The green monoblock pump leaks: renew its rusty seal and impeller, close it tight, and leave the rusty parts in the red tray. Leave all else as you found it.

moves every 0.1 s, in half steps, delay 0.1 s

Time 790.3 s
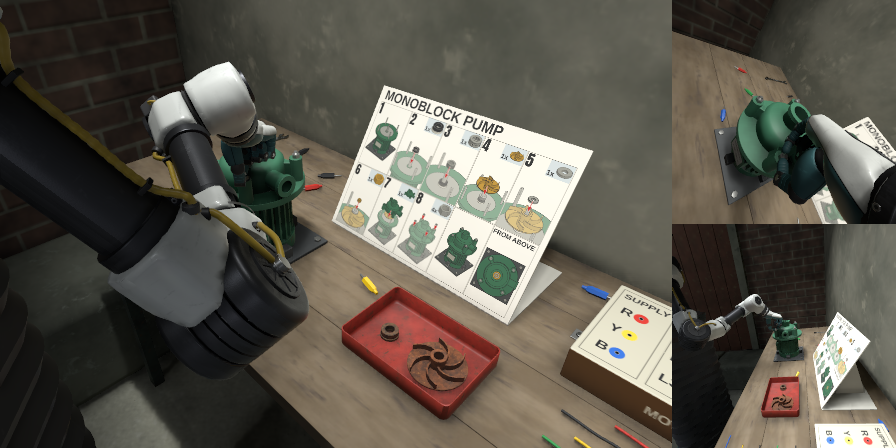C535 R461603432500600509509491599002t518534607i518557609m507545563r490543556l478542551e477573326

R499500498500542502500
R499500498499542504500
R498500500499542504500
R499500498500542502500
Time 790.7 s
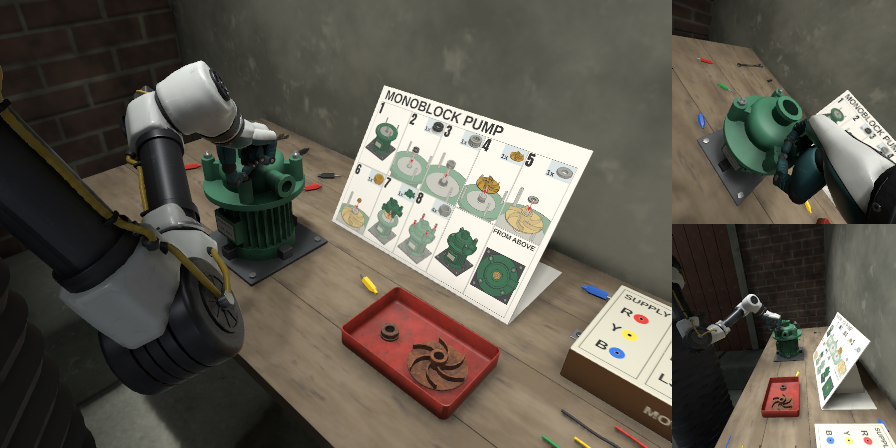C535 R461603432500600509539492592002t518534607i519557609m507545563r490543556l478542551e463582329

R499500498500542502500
R498500500499542504500
R498500500501542504500
R499500498501542502500
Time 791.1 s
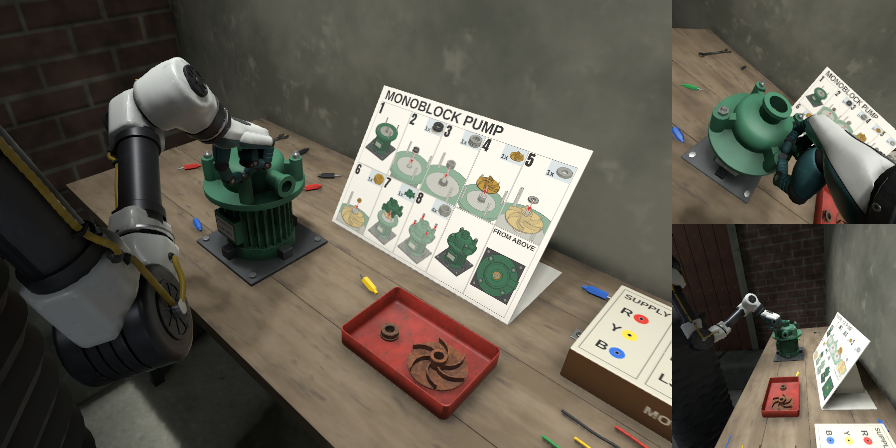C535 R461603432500600509566494575002t518534607i519557609m507545563r490543556l478542551e449587334

R499500498500542502500
R498500500499542504500
R498500500499542504500
R498500500499542504500
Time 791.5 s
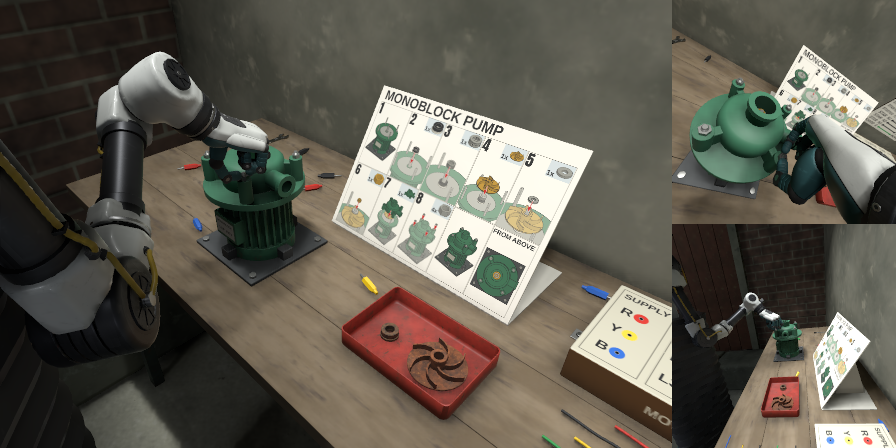C535 R461603431500600509586495551002t518534607i519557609m507545563r490543556l478542551e439588340

R496500499499542504500
R496500499501542504500
R496500499501538502500
R496500499500524502500
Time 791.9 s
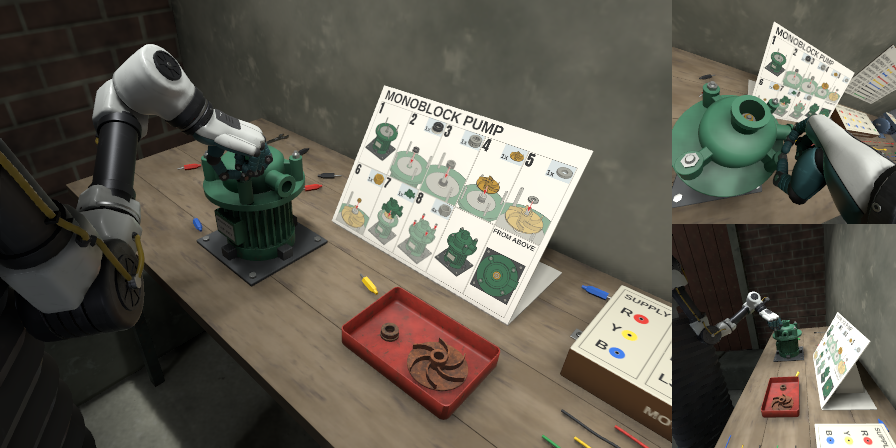C535 R461603431500600509597498522002t518534607i519557608m507545563r490543556l478542551e433588347

hold
hold
Rt502514493i502486491
Rt501505498i501495498
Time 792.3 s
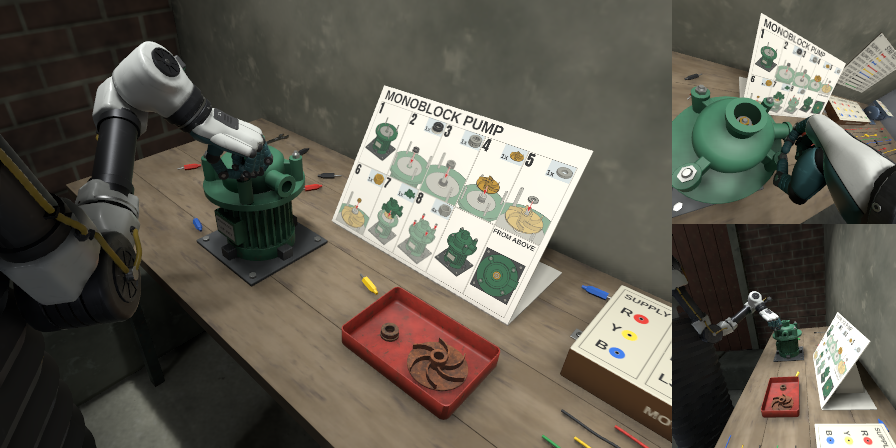C535 R461603431501600509599498515002t517534607i519557608m507545563r490543556l478542551e432587349

Rt500499500i500501500
Rt500497500i500503500
R498500500t500494500i500505500
Rt500494501i499508499m500499505r500498503l500498504
Rt500498500i498506499m500498507r500499503l500499503
